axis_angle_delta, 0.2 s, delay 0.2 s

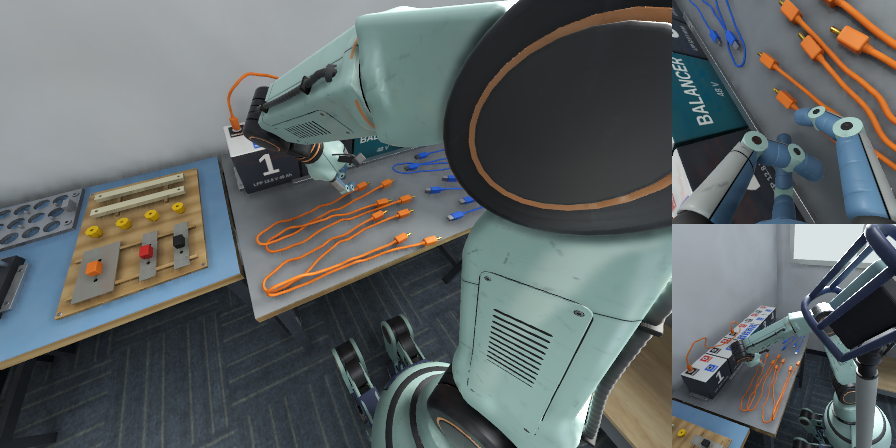R 465 -25 65, 11 -63 -77, -13 76 -64, 31, tips 0 29 102, 18 11 146, -18 10 146. Base. Camera 87 180 448, 54 -24 -81, -41 -91 0

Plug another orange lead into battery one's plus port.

position: 0.3 -3.7 -2.9; rotation: 0.00 0.00 1.00 0.5; gripper: 3.2; thumb: 0.0 0.0 0.0; index: 0.1 0.0 0.0; middle: 0.0 0.1 0.0
base: 0.0 0.0 0.0
